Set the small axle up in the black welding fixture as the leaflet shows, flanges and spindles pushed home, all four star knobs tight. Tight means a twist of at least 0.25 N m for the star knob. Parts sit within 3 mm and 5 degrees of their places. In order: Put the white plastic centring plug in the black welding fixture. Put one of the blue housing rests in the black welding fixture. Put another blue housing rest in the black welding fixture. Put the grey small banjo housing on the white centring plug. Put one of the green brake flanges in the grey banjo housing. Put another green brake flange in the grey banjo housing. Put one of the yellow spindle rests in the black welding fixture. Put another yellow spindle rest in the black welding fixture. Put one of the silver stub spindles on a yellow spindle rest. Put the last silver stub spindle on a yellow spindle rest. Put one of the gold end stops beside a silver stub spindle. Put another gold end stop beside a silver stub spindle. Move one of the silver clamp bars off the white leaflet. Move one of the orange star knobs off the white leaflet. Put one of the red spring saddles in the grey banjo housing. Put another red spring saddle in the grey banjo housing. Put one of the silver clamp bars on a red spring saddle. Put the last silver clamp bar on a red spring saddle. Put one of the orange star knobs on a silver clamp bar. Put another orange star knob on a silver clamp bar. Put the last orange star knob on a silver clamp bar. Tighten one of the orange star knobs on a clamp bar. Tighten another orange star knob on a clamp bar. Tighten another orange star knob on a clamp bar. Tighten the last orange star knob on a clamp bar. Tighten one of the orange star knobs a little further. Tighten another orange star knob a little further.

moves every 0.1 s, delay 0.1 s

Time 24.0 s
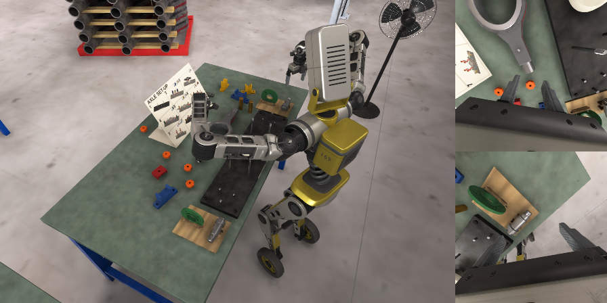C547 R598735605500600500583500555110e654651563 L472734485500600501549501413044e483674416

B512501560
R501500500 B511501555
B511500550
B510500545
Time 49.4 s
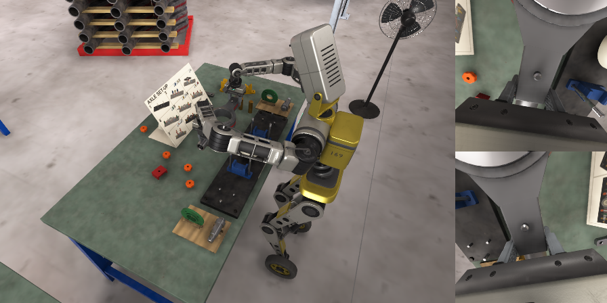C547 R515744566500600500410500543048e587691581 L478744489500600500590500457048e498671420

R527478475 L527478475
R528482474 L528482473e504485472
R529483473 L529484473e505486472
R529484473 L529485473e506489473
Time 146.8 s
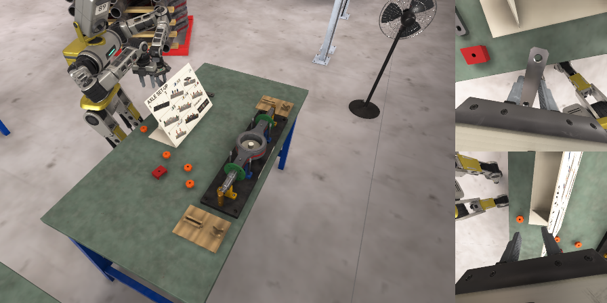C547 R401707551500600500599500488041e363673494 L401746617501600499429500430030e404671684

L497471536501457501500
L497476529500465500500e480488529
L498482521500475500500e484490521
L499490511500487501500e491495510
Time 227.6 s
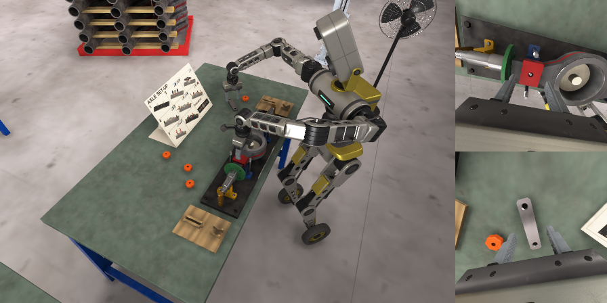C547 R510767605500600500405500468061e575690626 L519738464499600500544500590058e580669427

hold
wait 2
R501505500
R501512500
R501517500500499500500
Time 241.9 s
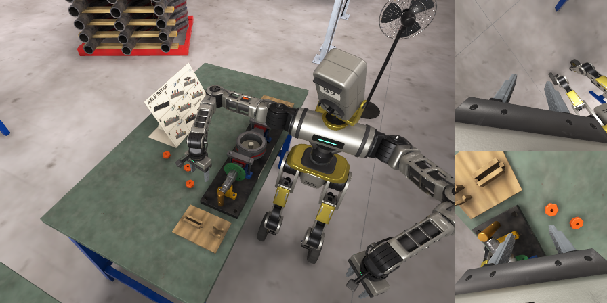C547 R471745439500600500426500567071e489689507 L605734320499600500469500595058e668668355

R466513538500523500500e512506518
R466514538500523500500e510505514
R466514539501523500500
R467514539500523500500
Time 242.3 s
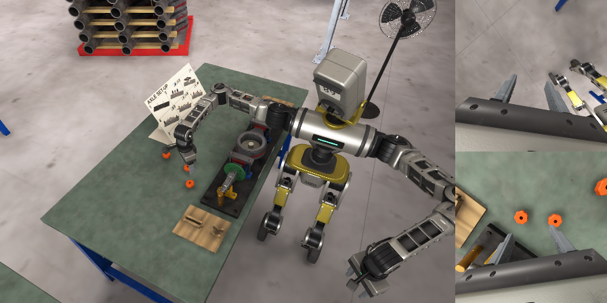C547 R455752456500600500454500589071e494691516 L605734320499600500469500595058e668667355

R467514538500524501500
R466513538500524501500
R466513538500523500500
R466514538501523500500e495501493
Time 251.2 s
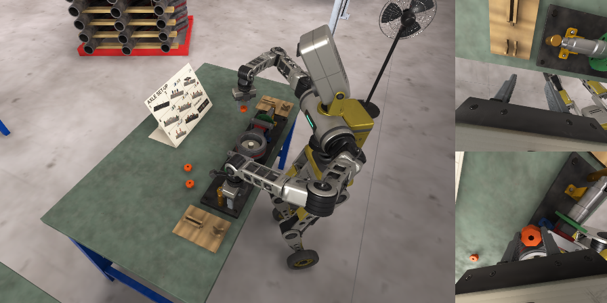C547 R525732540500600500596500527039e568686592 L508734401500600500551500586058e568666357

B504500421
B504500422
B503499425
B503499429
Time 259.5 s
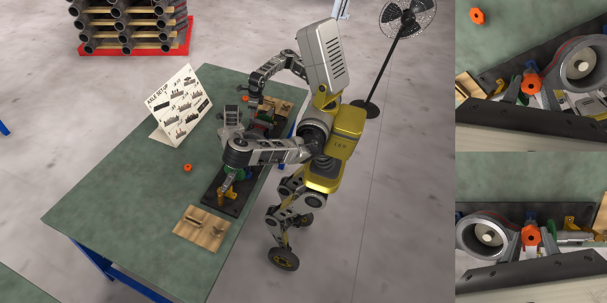C547 R536736530500600500522500598039e581686586 L507736469500600500590500544039e511664399

R500505500 L500506500
R500505500 L500505500
L500503500
R500501500
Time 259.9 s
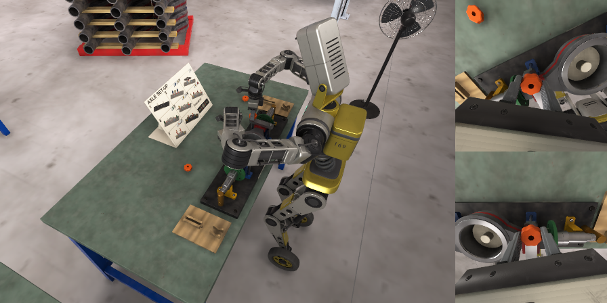C547 R536738530500600500522500598039e581687586 L507738469501600500590500544039e510665399

L500501500500500501500
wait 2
R500501500500507500500 L499501500500508500500
R500501500500517500500 L499501500500518500500
R500501500500532500500 L500501500500532500500
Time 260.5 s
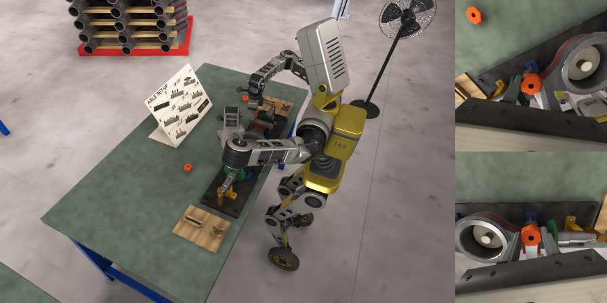C547 R536738530500600500526500597039e581687586 L507738469500600500592500539039e510666399

R500501500500545500500 L500501500500545500500e499502499
R500501500500550500500 L500501500501550500500
R500501500500551500500 L500501500501551500500
R500501500500551500500 L500501501500551500500e499503499
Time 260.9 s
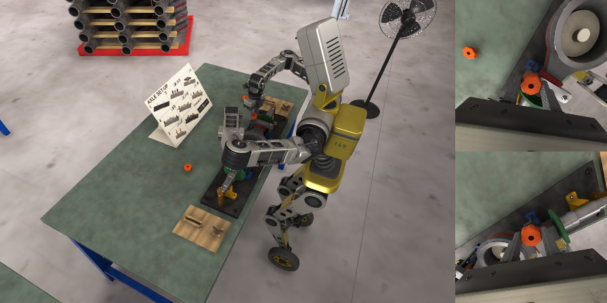C547 R536738530500600500577500564039e581687586 L507738469500600500598500480039e509667399

R500501500500547500500 L500501501500547500500
R499501499500529500500 L500501500501529500500
L500501500501510500500
hold
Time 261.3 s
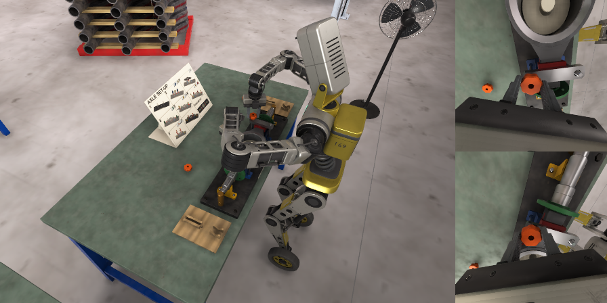C547 R536738530500600500600500506039e581687586 L507738469500600500567500426039e509668398

R499501500500500500500
R500500500
hold
L500501500500500500500
hold
R499500500500500500517 L500501500500500500517
hold
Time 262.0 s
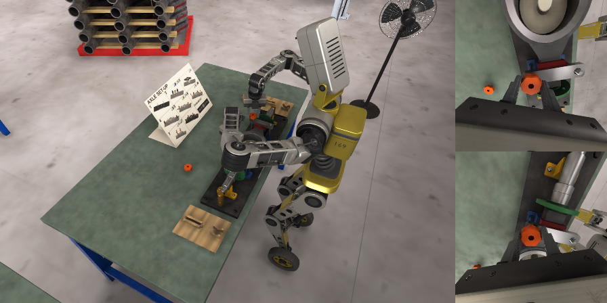C547 R536738530500600500600500505039e581687586 L507738469500600500566500425039e509668399

R500500500
hold
hold
hold
R500490499 L500492500
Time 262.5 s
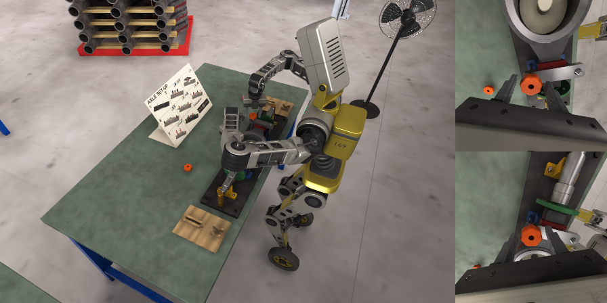C547 R536738530500600500600500505056e581687586 L507738469500600500566500425056e509668399

R500481503 L499482500501499500500
R499485520500506500500 L495472500501494500500
R498496539500512500515 L489468500500489500515
R498506549500514500500 L477478503500486500500
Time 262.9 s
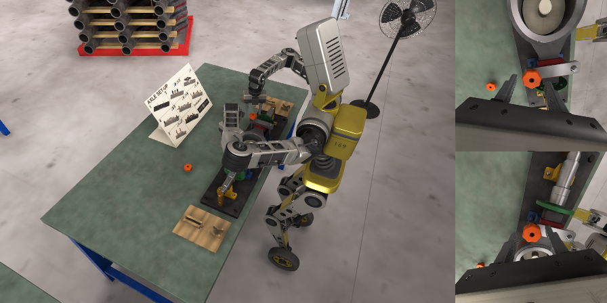C547 R536733533500600500600500501056e583684588 L506731469500600501569500427056e510666397

R498512550500514500500 L465494503500484500500
R498515549500514500500 L460509502500484500500e495502511
R498515550500515500500 L460518502500484500500e494504512
R498515550500515500500 L461521503500483500500
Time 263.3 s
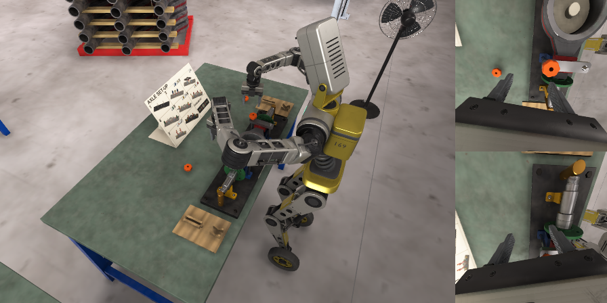C547 R535737555500600500598500480071e595687594 L492727470500600501584500445071e510665400

R498515550501514500500 L462521502500483500500
R498515549501514500500 L462521502500484501500
R498515549500515500500 L462522502500484501500
R498515550500515501500 L462523502500484501500
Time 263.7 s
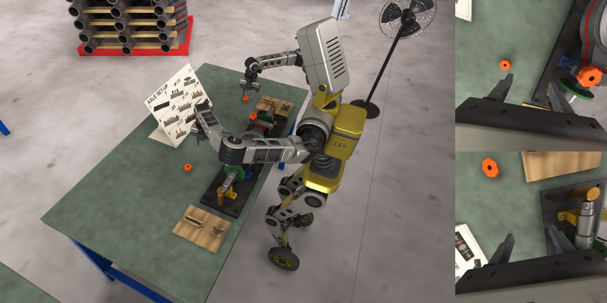C547 R534743577500600500591500458071e603690597 L475736471500600500595500468071e506669406

R498516550501514501500 L463525502500484501500
R498516549501514500500 L467529502500483501500
R498518548501514500500 L472533502500483500500
R498523544500514500500 L479536502500484500500
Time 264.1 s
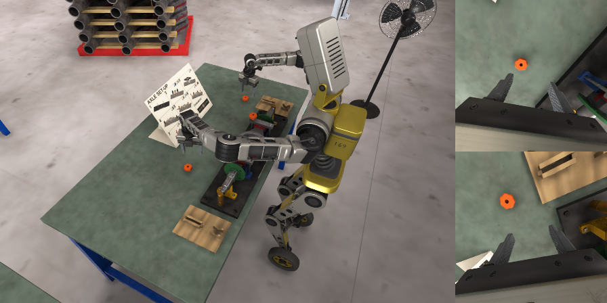C547 R533750599500600500579500439071e605693598 L460747471500600500600500493071e503676416

R498528537500514500500 L486537501500486501500
R499528524501511500500 L492531501500489501500
R499524511501508500500 L497522500500492501500
R499514503 L500511500501495501500
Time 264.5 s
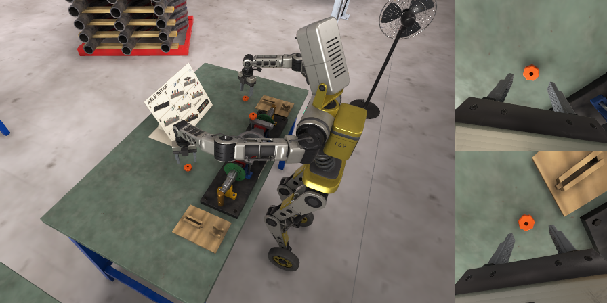C547 R532763616500600500565500424071e600698596 L453763472500600500599500516071e501687423

hold
L500500500500500500500
hold
hold
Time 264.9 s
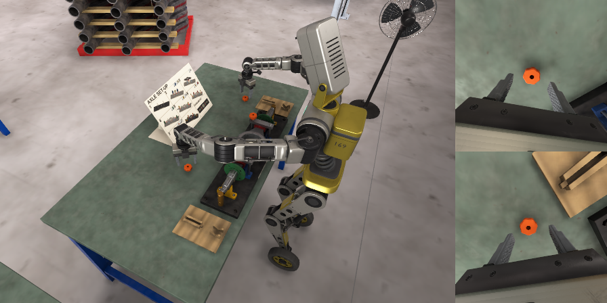C547 R532765616500600500563500422071e600699595 L453765472500600501598500519071e501687423

R499506502500501501500 L501506500500506500500
R499512504 L501512500500511500500
R499517504 L500517500499511500500
R499519502 L500519500499508500500
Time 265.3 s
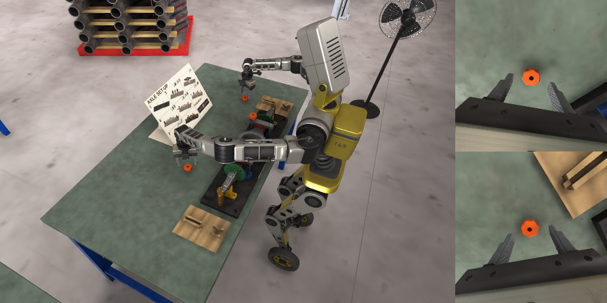C547 R532768617499600500562500422071e600700595 L453768472500600500599500511071e501689423

R500516501 L501517500500505500500
R500511501 L500511500
R500505500 L500506500
R500502500500501500500
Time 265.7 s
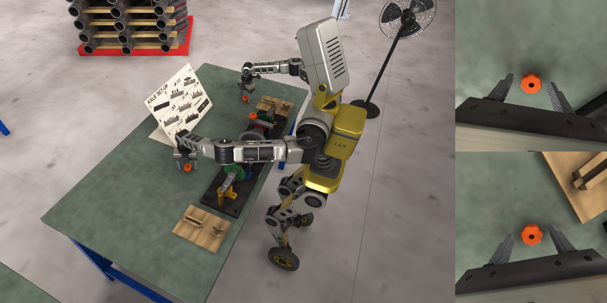C547 R532775618499600500562500422071e598703594 L453775472500600500600500502071e501693425

hold
R500500500500500500460 L500499500500500500460
R500500499500500500460 L500499500500500500460
R500500500500500500460 L500500500500500500460
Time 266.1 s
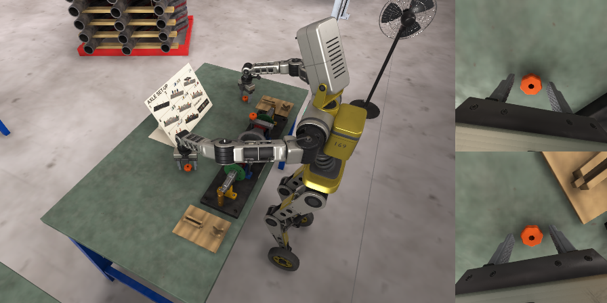C547 R532775618499600500562500421067e598703594 L453775472500600500600500502051e501693425

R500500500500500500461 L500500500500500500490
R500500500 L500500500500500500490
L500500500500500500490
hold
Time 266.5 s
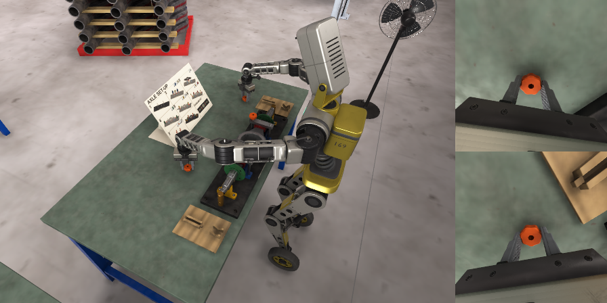C547 R532775618499600500562500421039e598703594 L453775472500600500600500502039e501693425

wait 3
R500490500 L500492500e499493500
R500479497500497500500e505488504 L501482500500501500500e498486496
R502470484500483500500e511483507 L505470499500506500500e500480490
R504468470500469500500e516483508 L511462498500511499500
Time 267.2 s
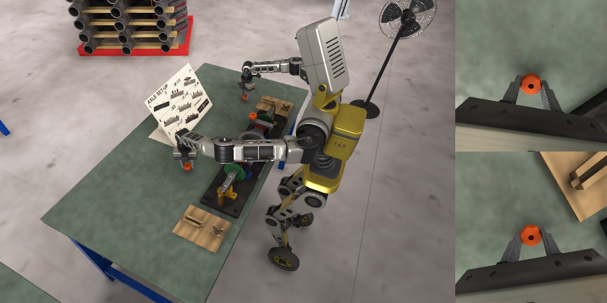C547 R532771617499600500563500422040e599701595 L453771472500600500600500502039e501690425

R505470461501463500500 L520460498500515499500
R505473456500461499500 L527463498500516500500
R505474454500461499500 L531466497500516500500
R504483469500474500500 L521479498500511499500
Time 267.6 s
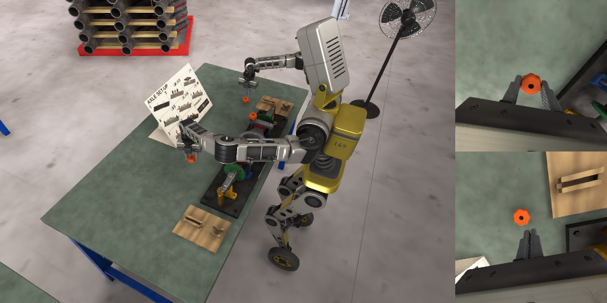C547 R534758601499600501594501465000e606694598 L461755471499600500598501481039e502679415

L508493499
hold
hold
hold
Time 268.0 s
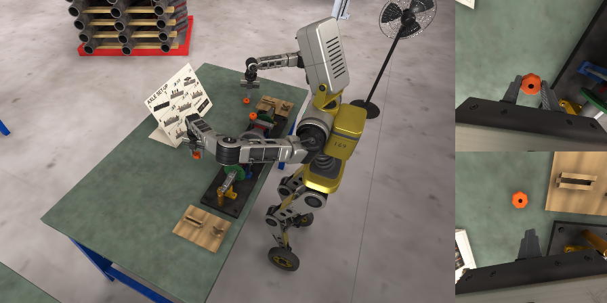C547 R535754594499600501599501487000e607693598 L467749471500600500596500472039e504676411

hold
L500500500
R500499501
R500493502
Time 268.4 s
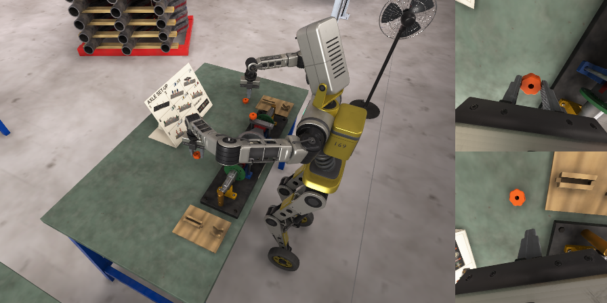C547 R535753594499600501599501487000e607693598 L467749471500600500596500472039e504676411

R499491507
R497504518
R496519528500500499540
R496528531500501499540
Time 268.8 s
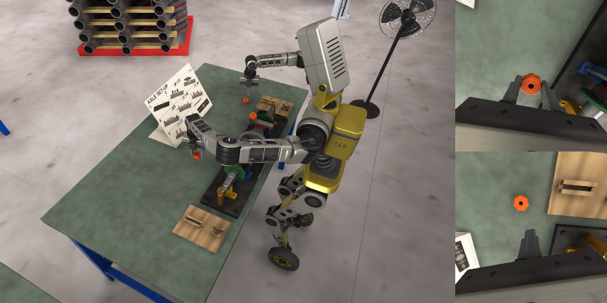C547 R534754599499600500599501486000e607692598 L467749470500600500596500472039e504676411

R496528528500501500540
R497522522500500500540
R498514515
R498507507
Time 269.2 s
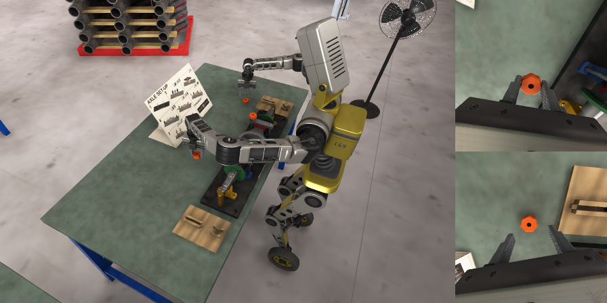C547 R532764611500600500599500486070e602697596 L467749471500600500596500472039e504676411

hold
hold
R500501500
R500506501500501500500
R500512501
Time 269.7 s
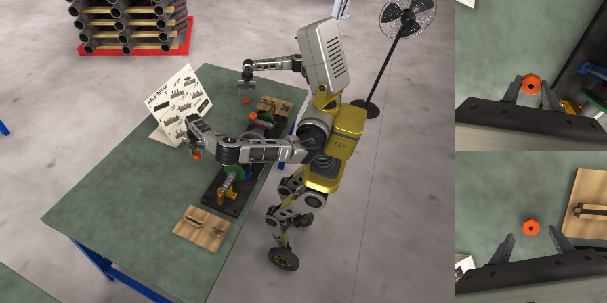C547 R532765612500600500599500486071e601698596 L467749471500600500596500472039e504676411

R500516500500501501500
R500518500
R500516500500501500500
R500511500
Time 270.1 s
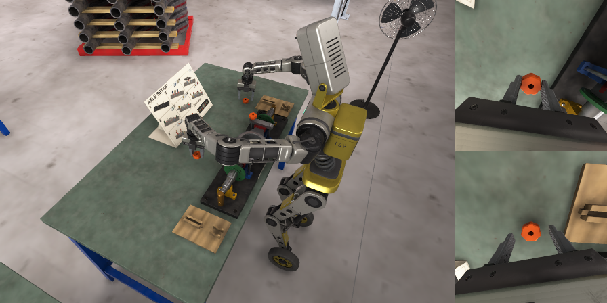C547 R532772612499600500599501484071e600701595 L467749471500600500596500472039e504676411

R500506500
hold
hold
R500500500500500500460
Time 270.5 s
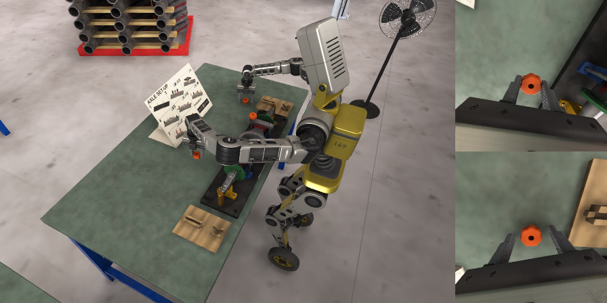C547 R532775612500600500599500484071e600702595 L467749471500600500596500472039e504676411

R500500500500500500460
R500500500500500500460
R500500500500500500461
hold
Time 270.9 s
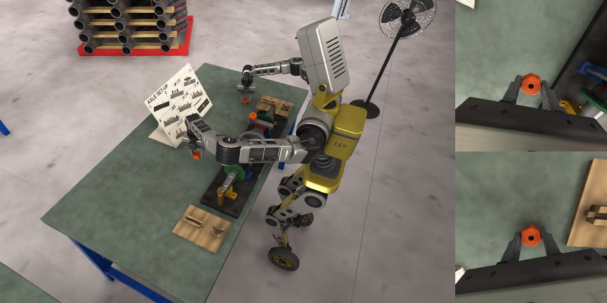C547 R532775612500600500599500484039e600702595 L467749471500600500596500472039e504676411

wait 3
R500490500 L500496500500502500500
R500480498500498500500 L501491500500503500500
R502472487500489500500 L504486500500505500500
R504469474500480500500 L507482499500507500500
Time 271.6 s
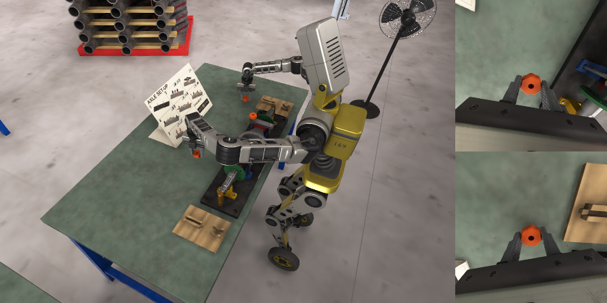C547 R532770611500600500599500487039e601700595 L467747471500600500595500469039e504675411

R504469465500475500500 L512479498500509500500
R505472459500474500500 L517478498500510500500
R506474457500474500500 L522479498500511500500
R506474457499474499500 L525481498500511500500
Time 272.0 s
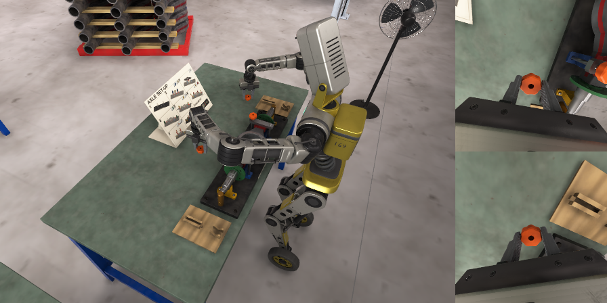C547 R534755592499600501596501529039e607694598 L475737470500600500588500453039e506670405

R505475457499473499500e497489500 L526483498500511500500
R505475456500473500500e494489499 L527485497499512499500
R505475456500474500500e493489499 L527487497499512499500
R505475457499474499500 L528487497500511500500
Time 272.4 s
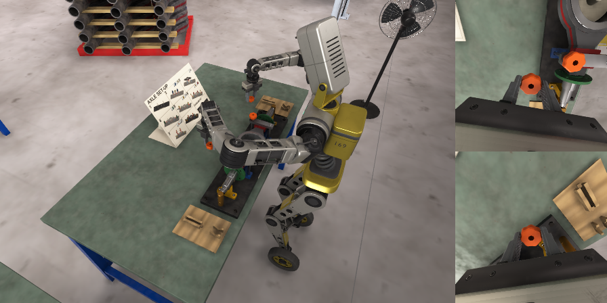C547 R537745576499600501579500561039e606690598 L485730469500600500580500440039e508668402

R506475457499473499500 L528487497500511500500e506493490
R505475456500473500500 L528488497500511499500e505493492
R505476457500474500500 L527493497500510499500e504496494
R505477459500476499500 L523497498500509500500e503498495
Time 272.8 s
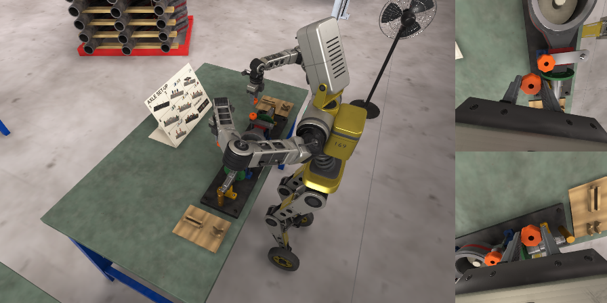C547 R539734556499600501548500588039e600686596 L497725468500600500569500427039e511665397

R504481468499481500500 L515502499500507500500e502499497
R503486477499486500500 L508506499500504499500
R501493488500493500500 L504504500500502499500
R500498496500498500500
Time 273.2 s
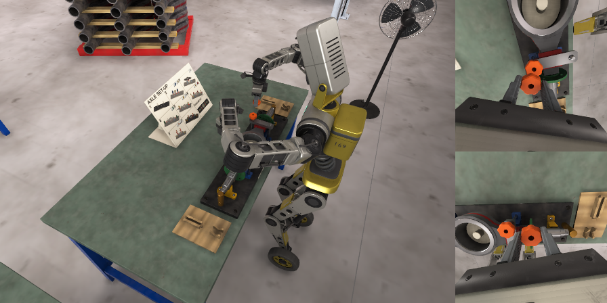C547 R541726544499600500523500597039e593682593 L503726467500600500562500421039e512665396

hold
hold
hold
hold
R499500501
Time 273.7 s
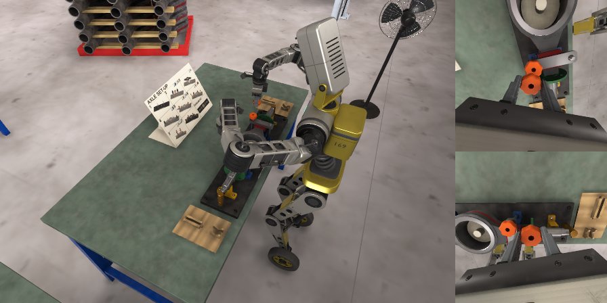C547 R541726543499600500523500597039e593682593 L503726467500600500562500421039e512665396

hold
hold
hold
B496500500
B484500501
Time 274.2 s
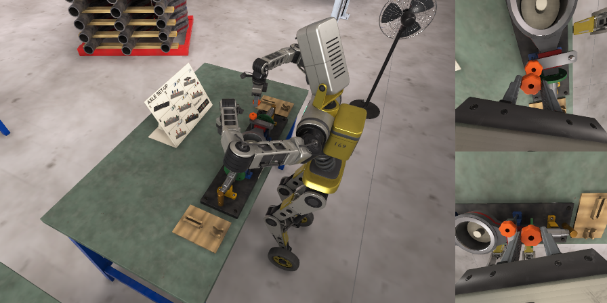C547 R541726544499600500523500597039e593682593 L503726467500600500562500421039e512665396

B473500502
L503499498500500501500 B470500503
B480500502
L498501501
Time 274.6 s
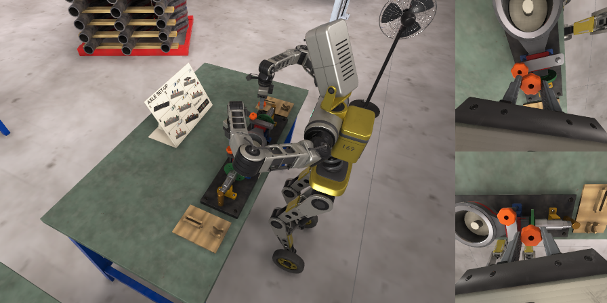C547 R549726539499600500522500597039e601682589 L513726462500600500562500422039e520665391

hold
hold
hold
hold
